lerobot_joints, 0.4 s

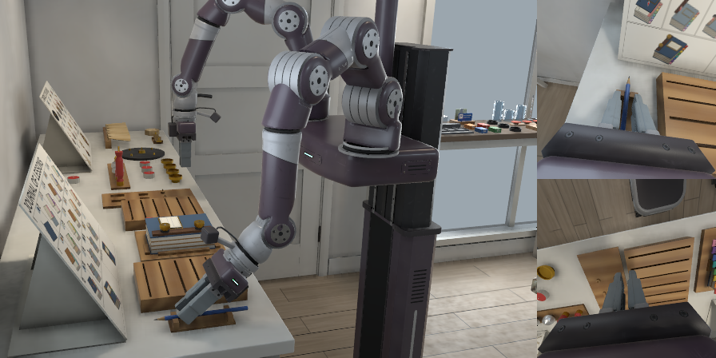R joints 23 19 38 101 0 22 -23, 374 -322 992, 0 0 -100, 2 100 0, 12. L joints 31 39 60 78 147 45 2, 488 342 890, 74 -1 -67, -2 -100 0, 22. Torso joints 821. Base. Camera 645 1284 1426, -30 -91 -28, -95 30 3
{"right_j1.pos": 23.2, "right_j2.pos": 19.0, "right_j3.pos": 37.5, "right_j4.pos": 101.1, "right_j5.pos": 0.4, "right_j6.pos": 22.1, "right_j7.pos": -22.5, "right_grip.pos": 12, "left_j1.pos": 30.8, "left_j2.pos": 39.3, "left_j3.pos": 59.5, "left_j4.pos": 77.8, "left_j5.pos": 146.5, "left_j6.pos": 45.4, "left_j7.pos": 2.2, "left_grip.pos": 23, "t1.pos": 820.6, "forward.pos": 0.0, "left.pos": 0.0, "turn_left.pos": 0.0}

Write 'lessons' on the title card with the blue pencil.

{"right_j1.pos": 23.2, "right_j2.pos": 19.0, "right_j3.pos": 37.5, "right_j4.pos": 101.0, "right_j5.pos": 0.4, "right_j6.pos": 22.2, "right_j7.pos": -22.5, "right_grip.pos": 12, "left_j1.pos": 31.0, "left_j2.pos": 39.8, "left_j3.pos": 59.3, "left_j4.pos": 77.5, "left_j5.pos": 146.1, "left_j6.pos": 45.3, "left_j7.pos": 2.6, "left_grip.pos": 23, "t1.pos": 820.6, "forward.pos": 0.0, "left.pos": 0.0, "turn_left.pos": 0.0}
